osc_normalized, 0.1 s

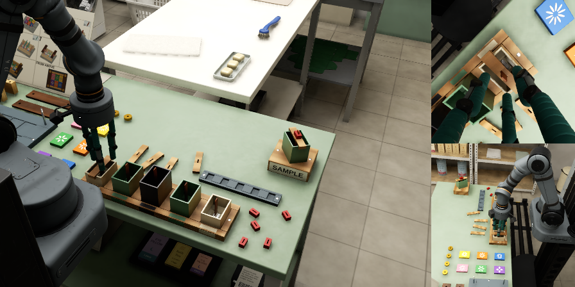R 343 87 82, 0 0 -100, -2 100 0, 42. Base. Camera -326 -527 847, 71 31 -63, 42 -91 3

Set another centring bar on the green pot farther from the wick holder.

[0.129, -0.028, 0.014, 0.000, 0.000, 0.000, 0.26, 0.000, 0.000, 0.000]
